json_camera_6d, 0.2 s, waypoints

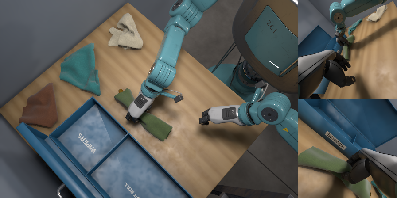R -31 56 916, 0 29 96, -76 62 -19, 13, tips 16 35 123, 21 63 125, 4 64 125. L 217 69 837, -1 30 95, 100 -1 1, 31, tips 15 -24 124, 21 -70 125, 4 -70 125. Base. Camera 1773, 1 -29 -96
{"right": {"position": [-0.031, 0.056, 0.916], "rotation": [0.651, 0.727, -0.217, -0.759, 0.623, -0.188], "gripper": 0.013, "thumb": [0.016, 0.035, 0.123], "index": [0.021, 0.063, 0.125], "middle": [0.004, 0.064, 0.125]}, "left": {"position": [0.217, 0.069, 0.837], "rotation": [-0.014, -0.955, 0.297, 1.000, -0.010, 0.014], "gripper": 0.031, "thumb": [0.015, -0.024, 0.124], "index": [0.021, -0.070, 0.125], "middle": [0.004, -0.070, 0.125]}, "base": [0.000, 0.000, 0.000]}

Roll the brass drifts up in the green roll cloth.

{"right": {"position": [-0.031, 0.057, 0.920], "rotation": [0.653, 0.725, -0.218, -0.757, 0.626, -0.185], "gripper": 0.001, "thumb": [0.016, 0.049, 0.118], "index": [0.021, 0.050, 0.121], "middle": [0.004, 0.058, 0.123]}, "left": {"position": [0.217, 0.069, 0.837], "rotation": [-0.014, -0.955, 0.297, 1.000, -0.010, 0.014], "gripper": 0.031, "thumb": [0.015, -0.025, 0.124], "index": [0.021, -0.070, 0.125], "middle": [0.004, -0.070, 0.125]}, "base": [0.000, 0.000, 0.000]}
